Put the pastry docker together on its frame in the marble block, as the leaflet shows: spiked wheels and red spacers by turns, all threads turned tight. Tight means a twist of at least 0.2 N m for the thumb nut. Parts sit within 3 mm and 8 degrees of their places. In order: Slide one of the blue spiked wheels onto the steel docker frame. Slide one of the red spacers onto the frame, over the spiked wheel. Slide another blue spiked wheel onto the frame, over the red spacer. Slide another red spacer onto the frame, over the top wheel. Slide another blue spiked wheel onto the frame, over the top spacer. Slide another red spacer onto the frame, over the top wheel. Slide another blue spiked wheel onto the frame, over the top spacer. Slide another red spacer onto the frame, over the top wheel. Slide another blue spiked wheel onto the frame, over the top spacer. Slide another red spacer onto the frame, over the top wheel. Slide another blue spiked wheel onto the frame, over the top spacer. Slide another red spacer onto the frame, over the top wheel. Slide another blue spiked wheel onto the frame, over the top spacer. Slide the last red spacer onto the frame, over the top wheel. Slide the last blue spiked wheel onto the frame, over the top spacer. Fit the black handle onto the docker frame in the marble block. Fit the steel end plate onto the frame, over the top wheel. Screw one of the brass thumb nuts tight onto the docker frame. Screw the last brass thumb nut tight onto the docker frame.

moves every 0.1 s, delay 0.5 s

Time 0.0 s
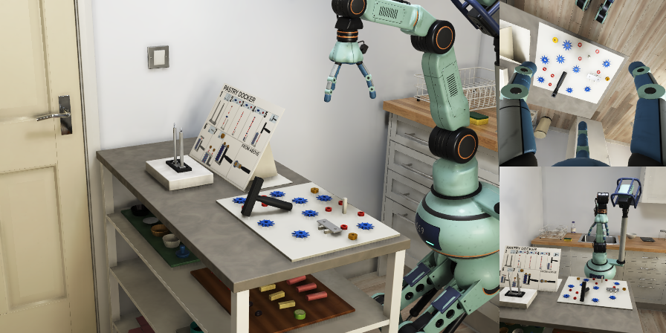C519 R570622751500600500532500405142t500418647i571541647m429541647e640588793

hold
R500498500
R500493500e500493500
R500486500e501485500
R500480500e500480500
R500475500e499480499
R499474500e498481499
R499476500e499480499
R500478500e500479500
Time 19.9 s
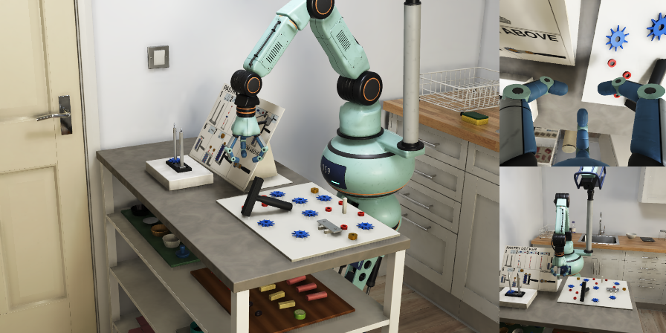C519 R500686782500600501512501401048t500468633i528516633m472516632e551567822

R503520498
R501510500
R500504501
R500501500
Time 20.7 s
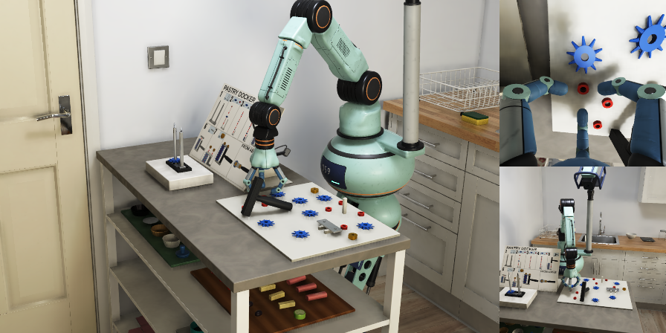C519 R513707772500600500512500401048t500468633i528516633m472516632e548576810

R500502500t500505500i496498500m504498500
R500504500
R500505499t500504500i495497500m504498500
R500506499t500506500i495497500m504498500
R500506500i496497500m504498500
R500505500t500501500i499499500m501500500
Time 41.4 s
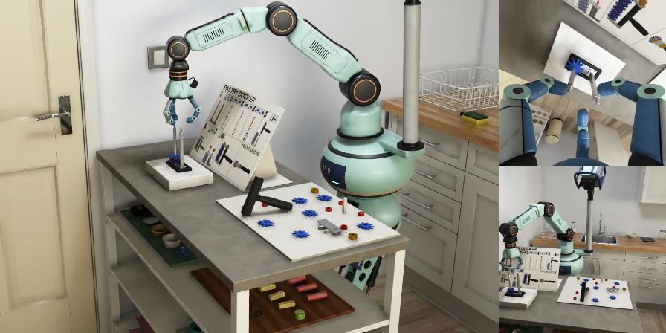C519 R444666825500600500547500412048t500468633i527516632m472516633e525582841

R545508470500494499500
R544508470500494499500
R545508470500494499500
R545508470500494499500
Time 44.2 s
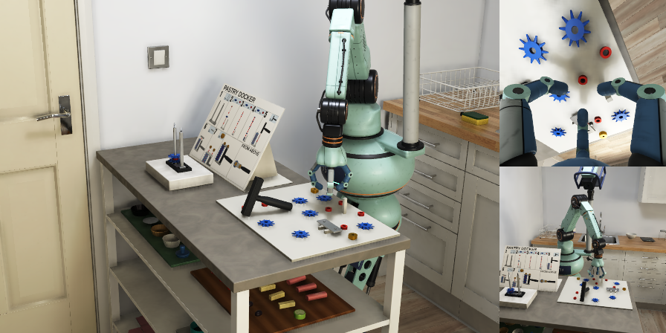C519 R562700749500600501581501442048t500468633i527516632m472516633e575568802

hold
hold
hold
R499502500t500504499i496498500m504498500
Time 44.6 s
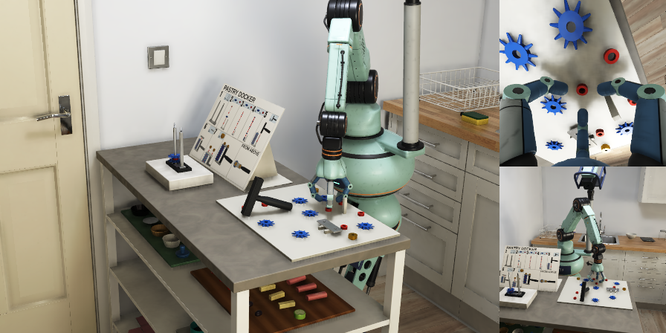C519 R562708749500600500581500442048t500468633i527516632m472516633e573573796

R499504499
R499505499i496498501m505497500
R500505499t500503500i496497500m504497500
R500505499t500506500i496497500m504497500
R500505499t500503500i498498499m502499499
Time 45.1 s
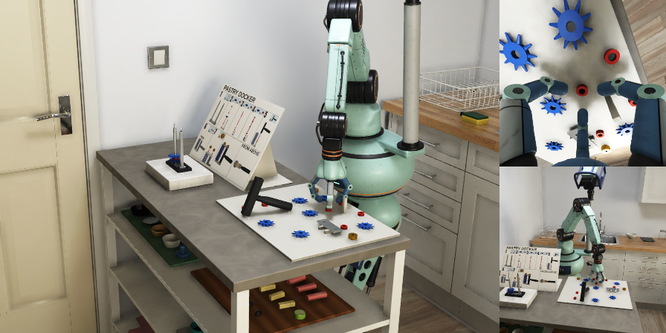C519 R562708749500600500581500442048t500468633i527516632m472516633e573573796

R500505500t500503500i498499500m502499500
R500505500t500500499i497498498m503498498
R500505500t500501500i499500500m501500500
R500505500t500501500i497498499m503498499
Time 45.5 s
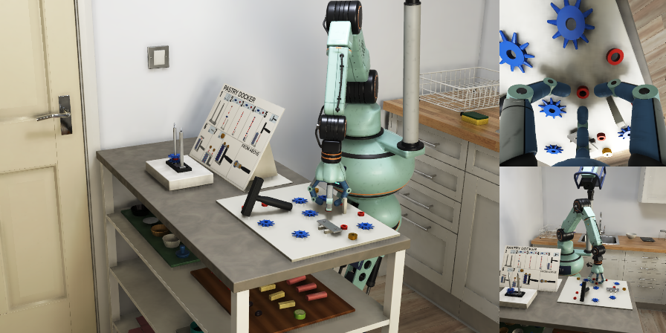C519 R562710749500600500581500442037t500473632i522513633m477513633e572575795

Rt500499501i501501501m499501501
Rt500502499i497499499m503499499
Rt500500501i501501501m499501501
Rt500501501i501501501
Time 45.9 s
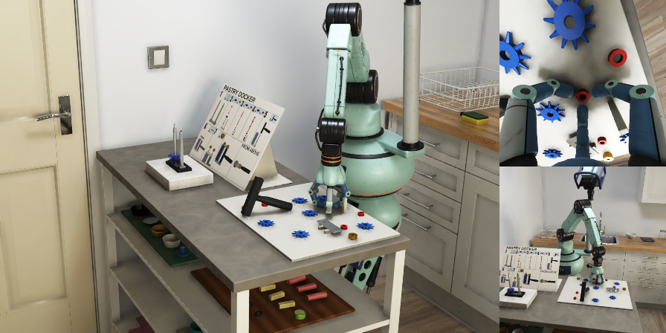C519 R562713749500600500581500442030t500476632i519511632m480511632e572576793

Rt500505501i496498501m504498501
Rt500501500i499499500m501499500
Rt500503499i495497498m505497498
Rt500505497i492495495m508495495
R499499499t500507497i491495495m509495495
R499490499
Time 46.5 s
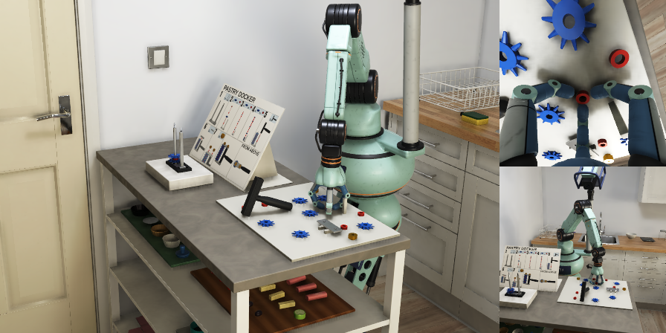C519 R562713749500600500581500442028t500478632i518511632m481511632e572577793

R500479500t500505498
R500468500
R499460501
R496460503i494496497m506496497
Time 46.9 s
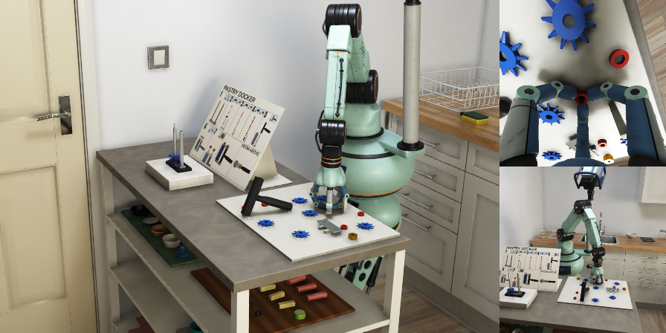C519 R562714749500600500581500442016t500482631i513508630m487508630e572577793

R492465505
R486470509
R480474514500501500500
R473480519500503500500
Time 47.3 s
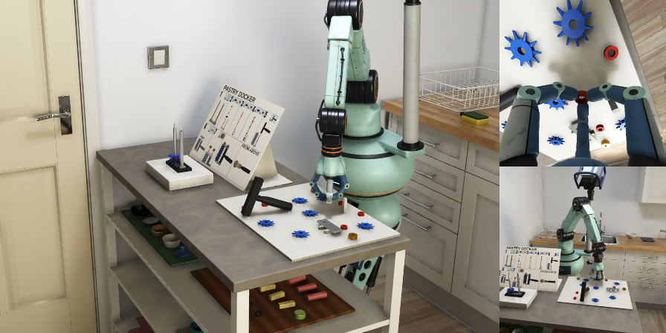C519 R561703748500600500581500442015t500484631i512508630m487508630e573572797

R467485522501505500500
R461488525501507500500
R458490528500508500500
R457492529500508500500
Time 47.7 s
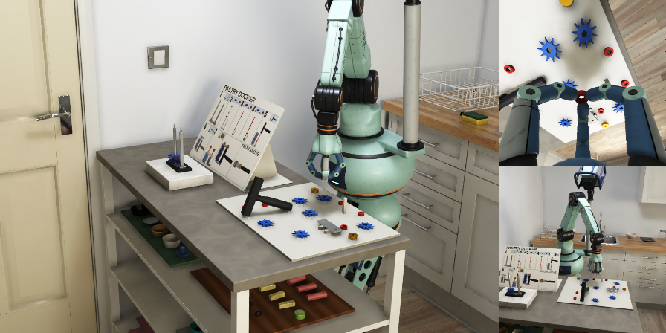C519 R557688752500600500581500442014t500483631i512507631m487508631e575564808

R457492529501509500500
R457492529501509501500
R456492530501509501500
R456492530501510501500
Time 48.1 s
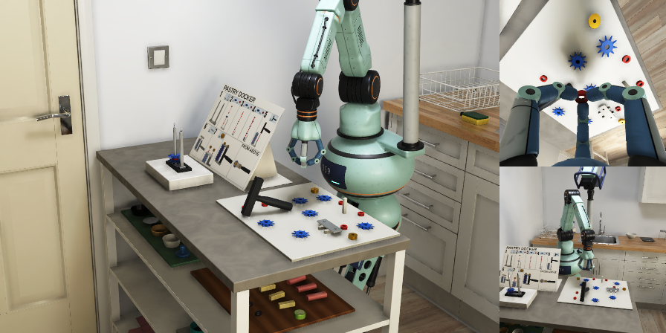C519 R541681762500600500576500435014t500483631i512507631m487508631e571560817

R457492529500509501500
R456492529500509501500
R456492529501509500500
R457492529501509500500
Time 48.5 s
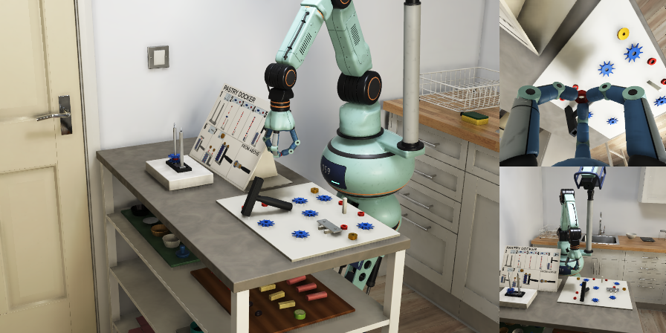C519 R522677775501600500566499425014t500483631i512507631m488508631e566559824

R456492530501510501500
R456492530501510501500
R457492529500509501500
R456492529500509501500
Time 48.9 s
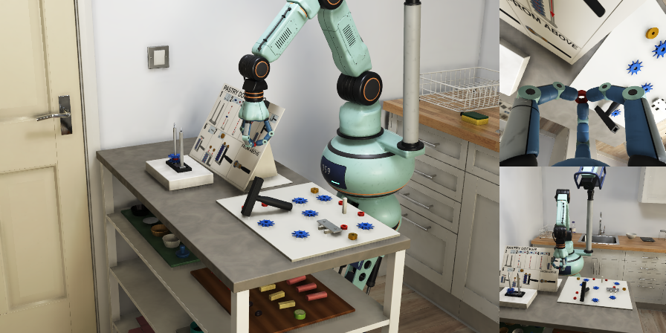C519 R502674787501600499555499417014t500483631i512507631m488508631e559560829

R456492530501509500500
R456492530501509500500
R456492530500509501500
R456492530500509501500
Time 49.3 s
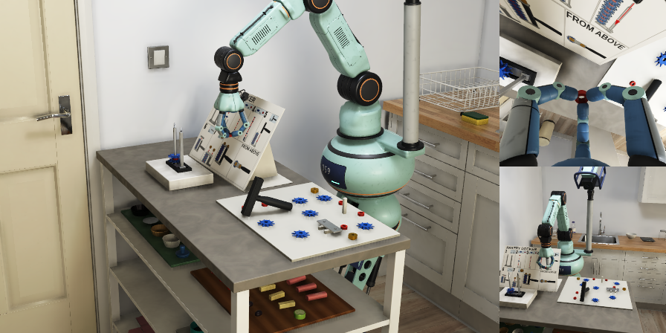C519 R483670800501600500542500409014t500483631i512507631m487508631e551563832

R457493529500508501500
R459494527501505501500
R462496525501503501500
R473500518
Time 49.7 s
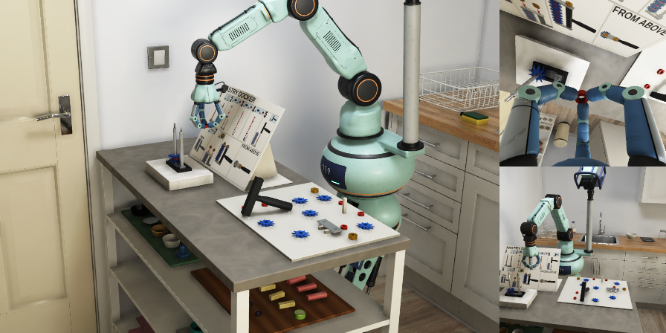C519 R463666813501600500530500404014t500483631i512507631m487508631e541569836

R484502511
R493501505
R497501502500500500500t500504498i494496495m506496495
hold
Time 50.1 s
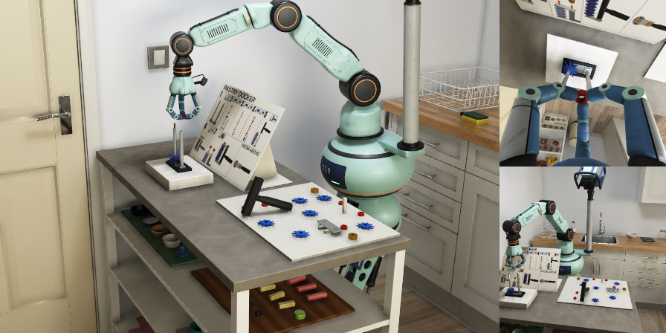C519 R444663825500600500520500402014t500483631i512507631m487508631e528579840

hold
hold
hold
hold
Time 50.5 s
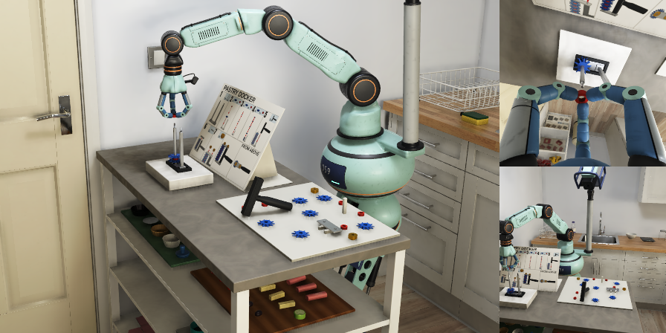C519 R438663829500600500519500402014t500483631i512507631m487508631e522586842

R501508500
R502516500
R502519500
R501518500
R500515500
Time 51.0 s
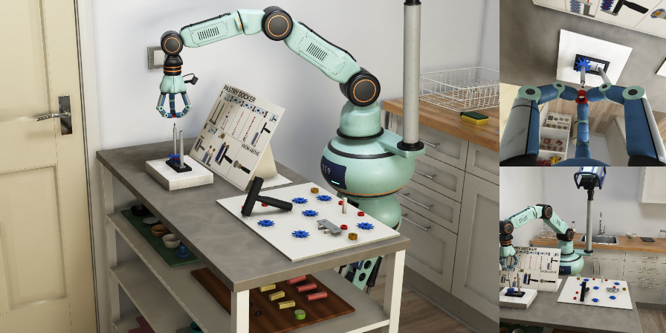C519 R438663830500600500519500402014t500483631i512507631m487507631e522586842

R500514500
R500517500
R500521500
R500526500
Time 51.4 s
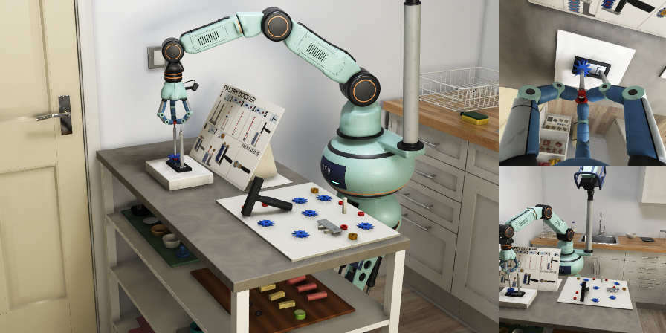C519 R438670830500600500519500402014t500483631i512507631m487507631e522587842

R501531500
R500526500
R500517500
R500508500
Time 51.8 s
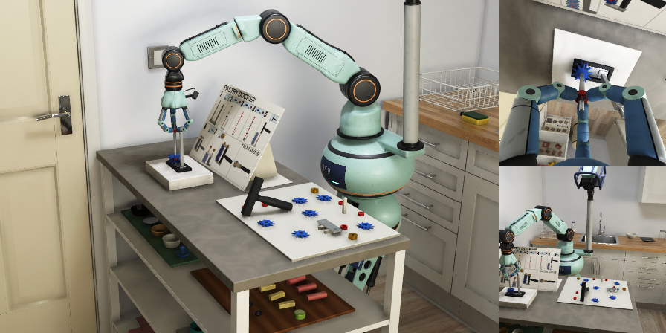C519 R438677830500600500519500402014t500483631i512507631m487507631e520589842

R500502500
hold
hold
Rt500502499i497498498m503498498
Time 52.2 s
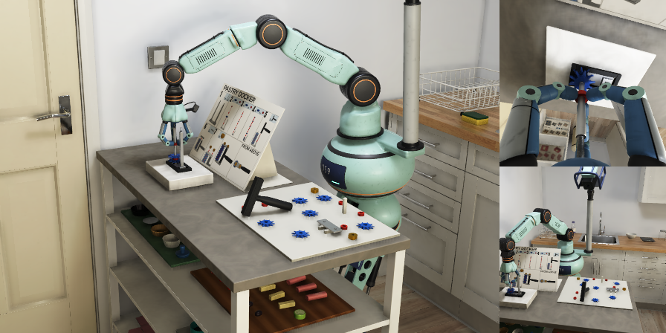C519 R438689830500600500519500402014t500483631i512507631m487507631e518593841

Rt500501500i499500500m501500500
Rt500498500i502501500m498501500
Rt500496500i504502500m496502500
Rt500489500i511506500m490505500
Rt500485500i514508501m487507501
Rt500490500i511506501
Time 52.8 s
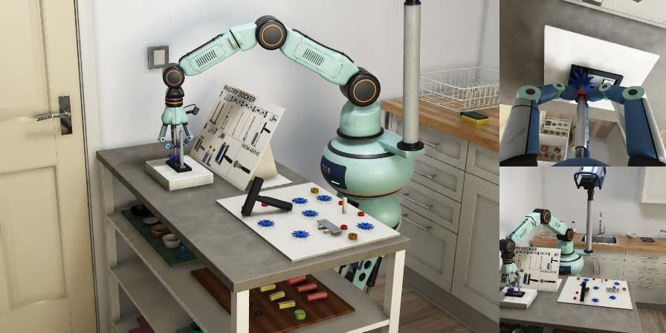C519 R438690830500600500519500402014t500483631i512507631m487507631e517594841

Rt500495500i506503501
Rt500499501m497502501
Rt500500501
R500494500
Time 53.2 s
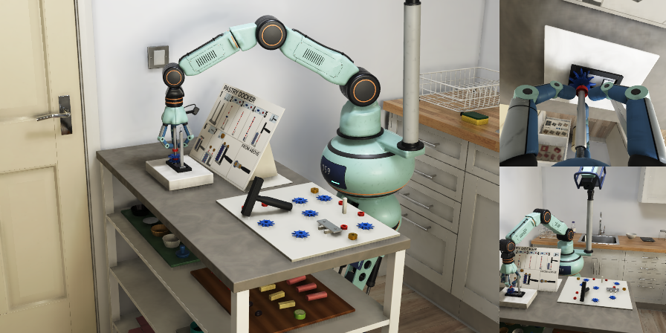C519 R438690830500600500519500402024t500478632i516510631m484510631e517594841

R500485500
R500472500
R500460500
R501455499
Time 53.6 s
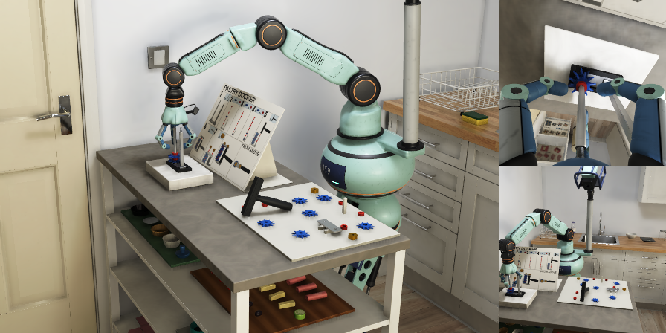C519 R438690830500600500519500402046t500468632i527515632m473515632e517594841

R503461498
R507468495
R512474491
R520481487500501500500
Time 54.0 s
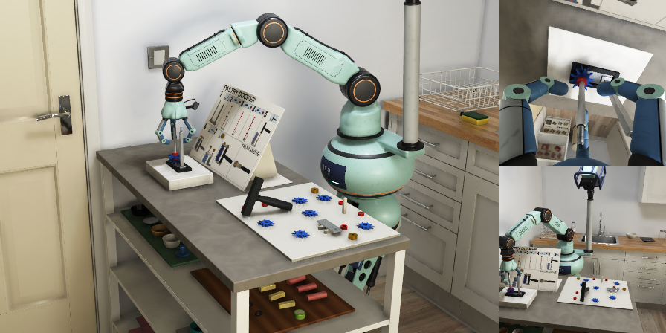C519 R438683830500600500519500402047t500468633i527515632m473516633e519591841

R526489483500502500500
R532496479500503499500
R537502476500505499500
R541506473500506500500
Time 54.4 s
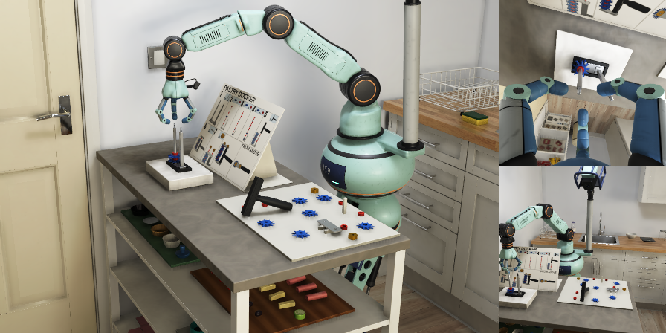C519 R440666828500600500519500402047t500468633i527515632m473516633e524584842

R544507471500506500500
R544508471500506499500
R544509471500506499500
R544509471499506499500
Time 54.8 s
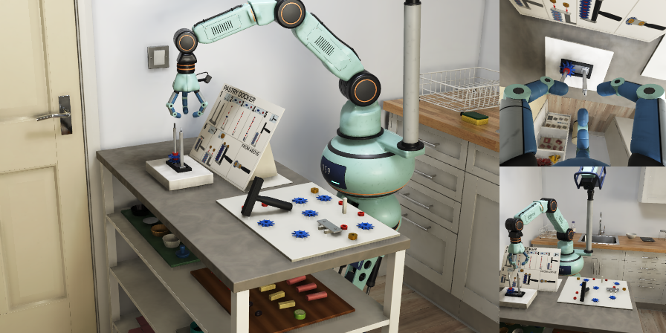C519 R451660821500600500516500401047t500468633i527515632m473516633e533575839

R544508471499506499500
R545509471500506499500
R545509471500506500500
R544508471499506500500
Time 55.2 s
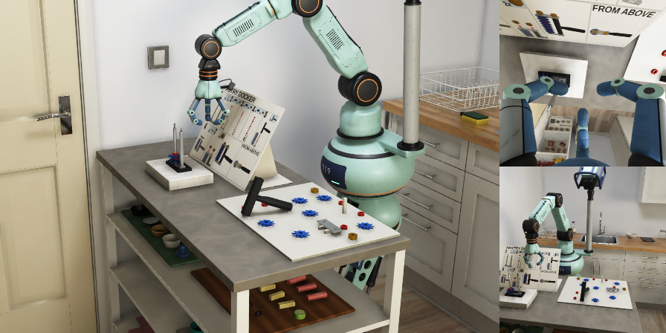C519 R470663809499600500507501400047t500468633i527515632m473516633e545566836

R544508471499506499500
R544509471500506499500
R544509471500506499500
R544509470499506499500
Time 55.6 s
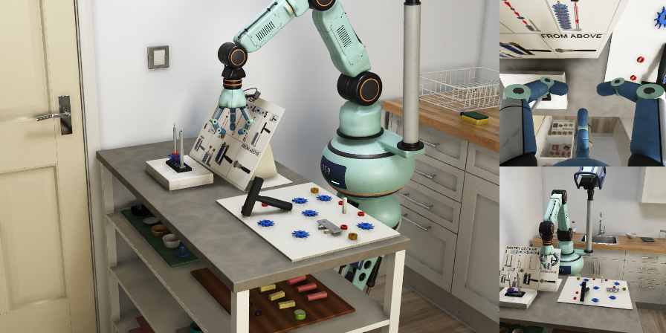C519 R490668797500600500498500400047t500468633i527515632m473516633e555561833

R543509471499505499500
R540512474500504500500
R534515478500503500500
R528519481499502499500
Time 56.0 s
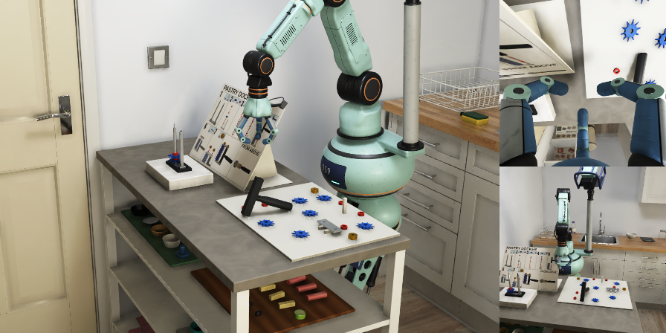C519 R510672784499600501488500401047t500468633i527515632m473516633e563558830

R523524484
R516529489
R510533494
R505538497
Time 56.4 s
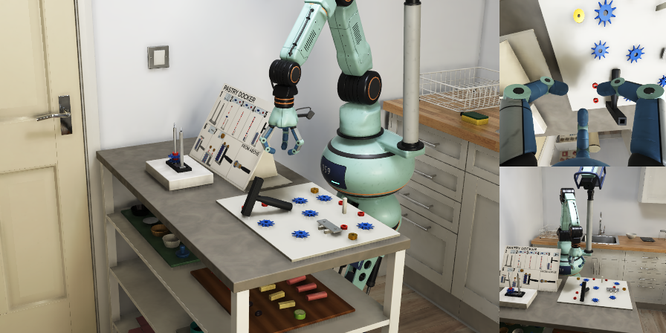C519 R529676772499600501480501402047t500468633i527515632m473516633e569557825

R502542499
R501538500
R500526500
R500515500
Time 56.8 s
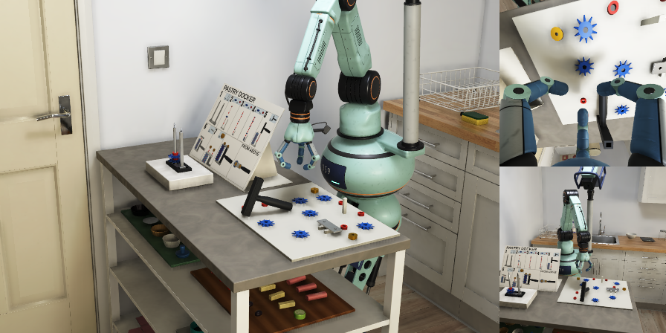C519 R539686765500600500478500402047t500468633i527515632m473516633e569561817

R500506501
R500502501
hold
hold
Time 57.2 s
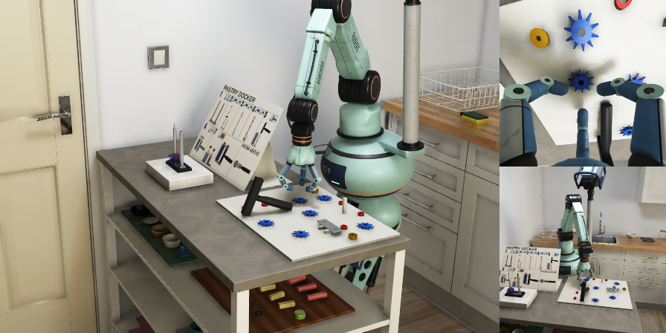C519 R541704765500600500479500402047t500468633i527515632m473516633e563569807

hold
R500506500
R500512500
R499514500
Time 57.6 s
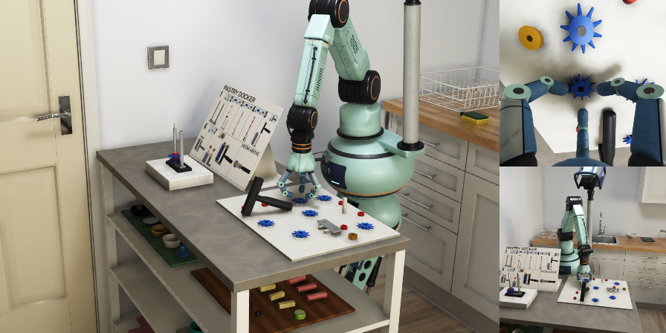C519 R541708765500600500479500402047t500468633i527515632m473516633e562571805

R500511500
R500506500
hold
hold
Rt500511500i491495500m509494500
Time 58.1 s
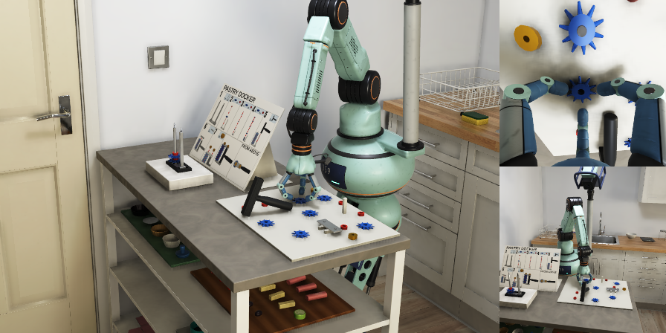C519 R541711765500600500479500402047t500468633i527515632m473516633e561573803

Rt500502500i497498499m503498499
Rt500502499i496498498m504497498
hold
R500496500m503498498
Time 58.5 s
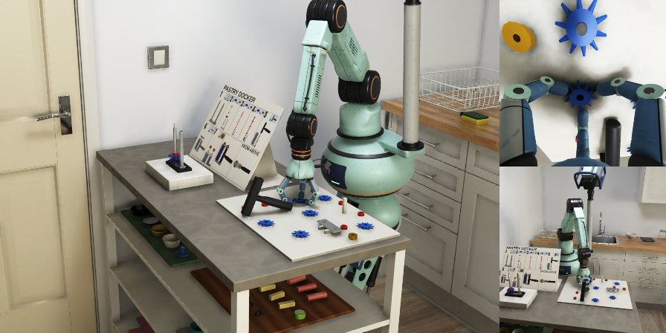C519 R541713765500600500479500402047t500468633i527515632m473516632e560575802

R500486500
R500472500t500503499i496497499m504498499
R500459500
R499456501
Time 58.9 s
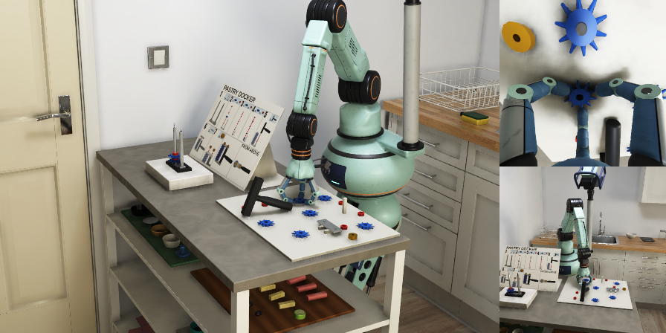C519 R541713765500600500479500402041t500471632i525514632m475514632e560575802

R497459502t500504498i495497498m505497498
R492463505
R486469508t500505498i493496497m507496497
R480475512501499500500
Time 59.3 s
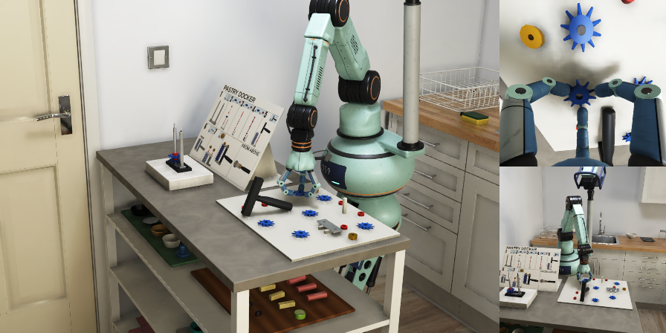C519 R541704765500600500478500402040t500471632i524514631m476514632e562571805

R474479516501498500500t500506497i492495496m508496496
R467482520500497500500
R461487524500496500500
R456489527500494500500
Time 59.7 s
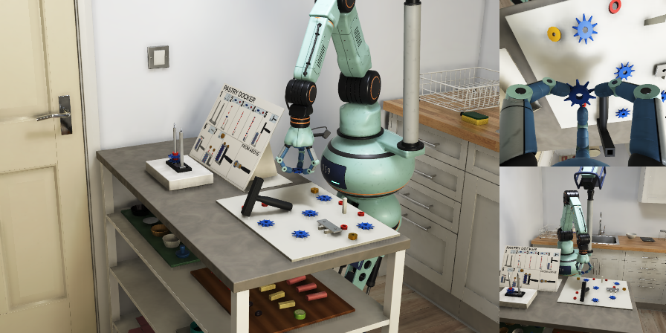C519 R538687766500600499479499402040t500471632i524514632m476514632e568561817

R455490527501494500500
R454490527501494501500
R454491528501494501500
R455491528501494501500
